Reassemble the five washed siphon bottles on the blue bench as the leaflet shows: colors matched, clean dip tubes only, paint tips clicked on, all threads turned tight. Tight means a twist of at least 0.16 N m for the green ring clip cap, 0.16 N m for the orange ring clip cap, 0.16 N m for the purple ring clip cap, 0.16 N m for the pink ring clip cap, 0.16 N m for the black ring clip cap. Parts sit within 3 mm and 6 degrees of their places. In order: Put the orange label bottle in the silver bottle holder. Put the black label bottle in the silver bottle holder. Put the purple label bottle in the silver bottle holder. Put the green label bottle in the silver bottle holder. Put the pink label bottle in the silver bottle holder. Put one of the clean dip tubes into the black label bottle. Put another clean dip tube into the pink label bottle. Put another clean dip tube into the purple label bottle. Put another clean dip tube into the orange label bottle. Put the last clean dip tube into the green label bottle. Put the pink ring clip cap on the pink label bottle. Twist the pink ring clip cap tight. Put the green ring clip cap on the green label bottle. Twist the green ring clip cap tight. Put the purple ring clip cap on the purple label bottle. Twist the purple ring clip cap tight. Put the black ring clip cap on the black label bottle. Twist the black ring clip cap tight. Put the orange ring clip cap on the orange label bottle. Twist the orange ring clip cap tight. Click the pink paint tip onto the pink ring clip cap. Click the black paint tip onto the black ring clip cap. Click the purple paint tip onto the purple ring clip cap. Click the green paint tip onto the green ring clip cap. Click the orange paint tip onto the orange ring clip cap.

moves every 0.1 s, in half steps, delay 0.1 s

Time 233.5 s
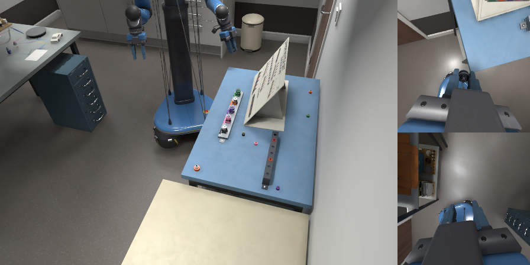C545 R413712607500597475400500499040e412685696 L543731650529592473432500427024e511680744

B504496502
B507493502
B510490503
B512487505
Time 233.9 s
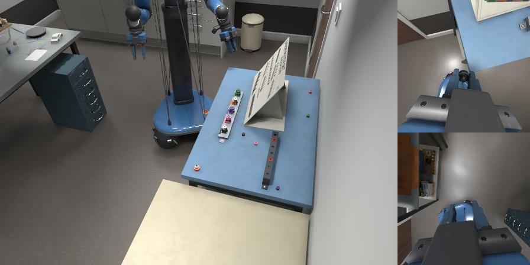C545 R413711606500597475400500499040e411685694 L543732649528592473432500427024e509680742

B515484506
B517482507
B519480508
B521478509
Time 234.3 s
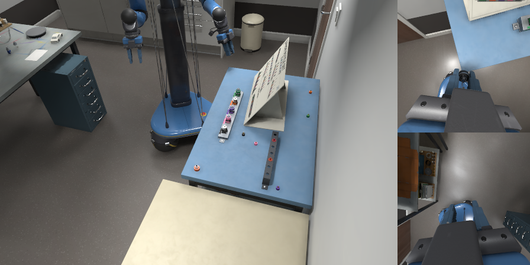C545 R408712595501597475400500496040e404685682 L538732641529592474434500425024e502680733

B524475510
B527473511
B529470511
B530468512
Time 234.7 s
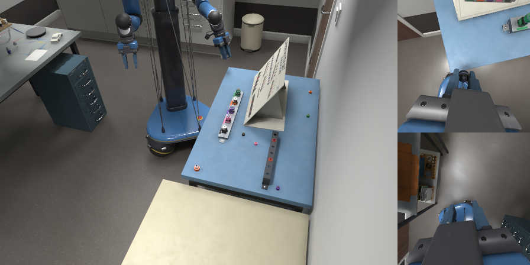C545 R405712583501597475400500494040e399685671 L533731632530592475436500424024e495680724

B532467513
B534465514
B536463515
B537461515
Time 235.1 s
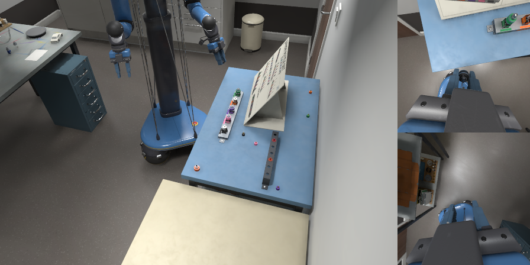C545 R399712563502597475401500490040e389685651 L525731618531592476439500421024e483680708

B539460515
B541459516
B542458517
B542456517
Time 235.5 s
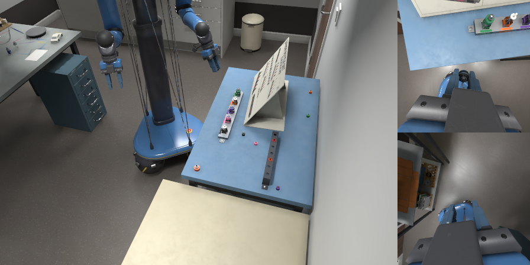C545 R392712536504597476401500484040e377685620 L515731598532592478443500418024e467680683

B543455518
B544455518
B544455518
B545454518
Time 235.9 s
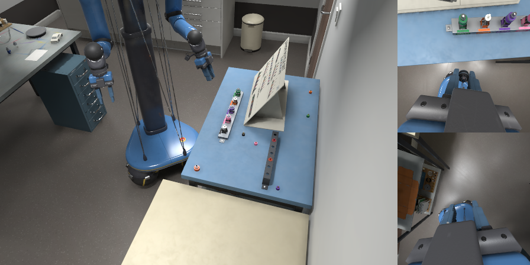C545 R388712513505597476402500479040e369685599 L508731580533592479447500415024e457680666

B545454518
B545454518
B545454518
B545454518
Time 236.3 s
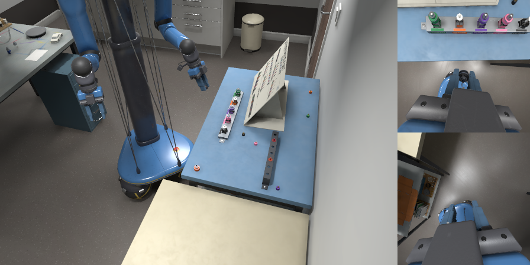C545 R384712485506597476403500474040e361685570 L500732559534592481452500412024e444680642

B544454518
B544455518
B543456518
B542456517
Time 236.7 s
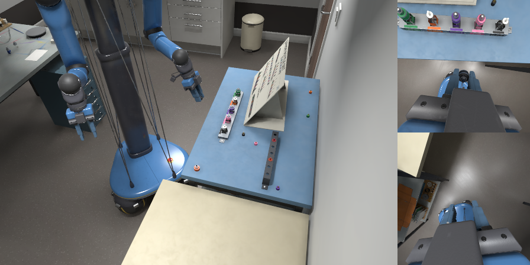C545 R381712454508597477405500468040e352685534 L493731535536592484458500409024e431680611

B541457516
B541459516
B539460516
B538461515
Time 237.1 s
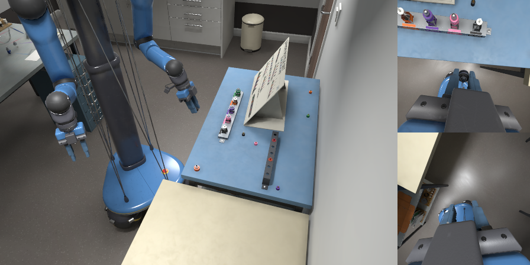C545 R381712431509597477407500464040e349685513 L488731517536592485462500408024e424680593

B536463515
B534465514
B532466513
B531468512
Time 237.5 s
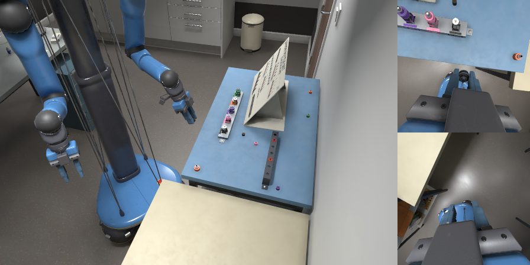C545 R382712408510597478409500459040e345685489 L485732499537592487466500406024e417680572

B529471512
B526473511
B524475510
B522477509
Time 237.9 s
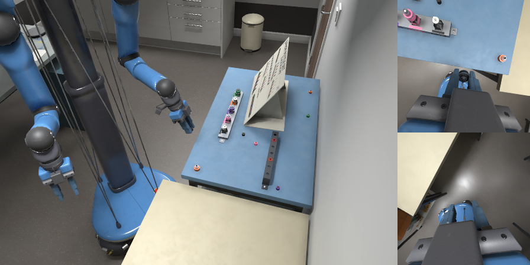C545 R383712390511597478410500456040e344685470 L483732484537592488470500405024e413680555

B519480508
B517482507
B515484506
B512487505
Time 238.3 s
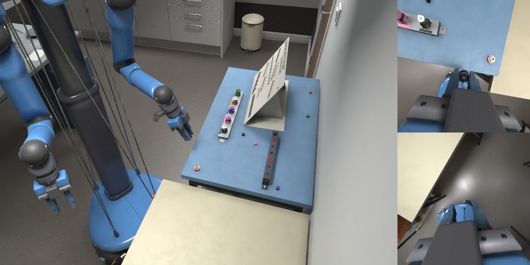C545 R384712376511597478411500454040e343685453 L481732473538592489472500404024e409680541

B509490504
B507493503
B505495501
hold
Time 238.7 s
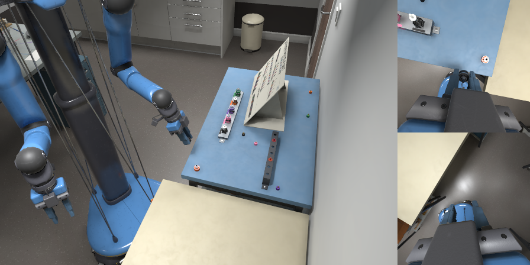C545 R385712371512597478412500453040e343685448 L481732469538592490473500404024e408680537

hold
hold
hold
hold
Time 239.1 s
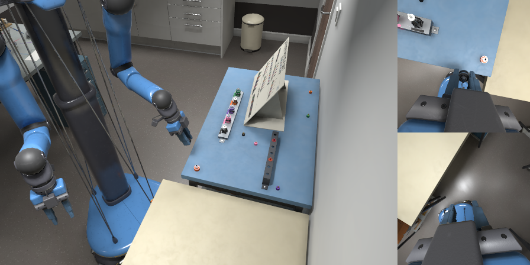C545 R385712370512597478412500453040e343685448 L481732469538592490473500404024e408680537

hold
L512500510500486503500
L528502523502472507500
L540502533501458511500
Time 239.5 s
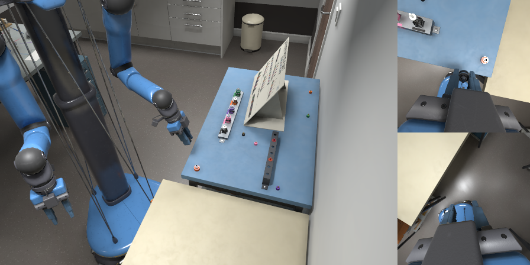C545 R385712370512597478412500453040e343685448 L483732470537593492480500402024e408681533

L550504540501446514500
L554504544500440516500
L556502545497440516500
L556502545497440516500
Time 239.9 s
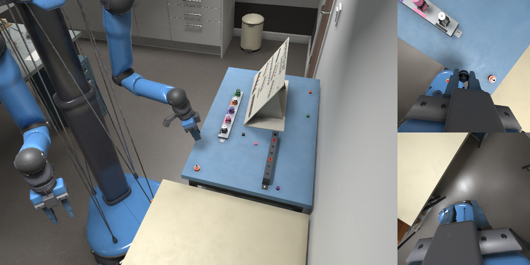C545 R385712371512597478412500453040e343685448 L492732478528596504515499401024e412683524

L556502542496440515500
L554502541494440513500
L554502541493440512500
L555502540490440510500
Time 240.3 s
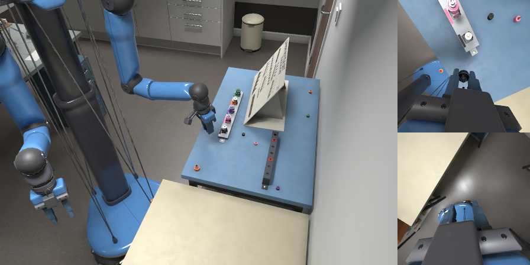C545 R385712370512597478412500453040e343685448 L506733489512599509563500422024e428686512

L555504537488440508500
L552506534488446508500
L544506531489454507500
L532510521493466502500
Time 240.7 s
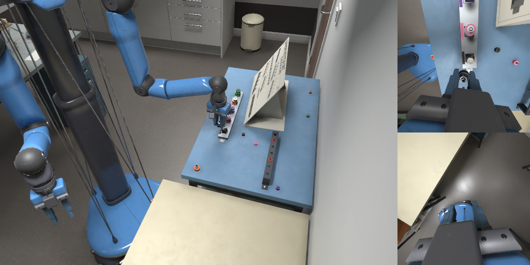C545 R385712370512597478412500453040e343685448 L517734496502600504588500452024e438685510

L521512512496478502500
L511508506
hold
hold
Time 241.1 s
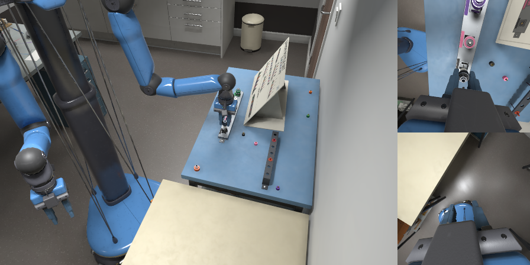C545 R385712371512597478412500453040e343685448 L522737500499600500595501469024e443684510

hold
hold
L497510500
L497520500498498499500
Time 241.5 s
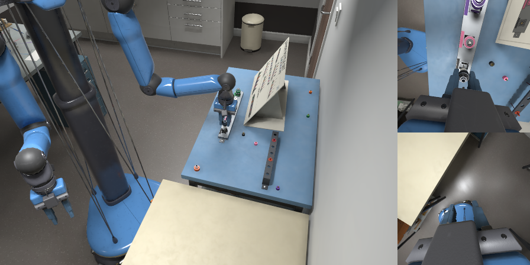C545 R385712371512597478412500453040e343685448 L522737500500600500595500469024e443684510

L498524499
L500522500
L500512500
hold
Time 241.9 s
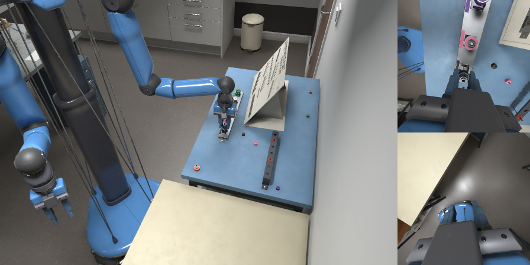C545 R385712370512597478412500453040e343685448 L522741500500600500595499470024e442684510

hold
L500506500502546501500
L500506500502590501500
L497506500502604501500
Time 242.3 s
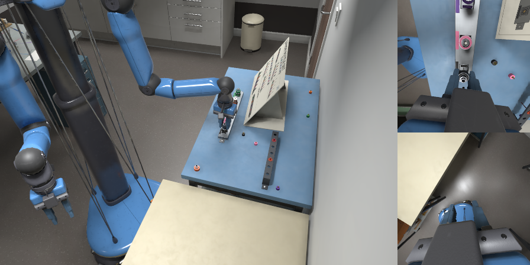C545 R385712371512597478412500453040e343685448 L522742500500600500580500440024e442685510

L500500500500596500500
L500500500500560500500
hold
hold
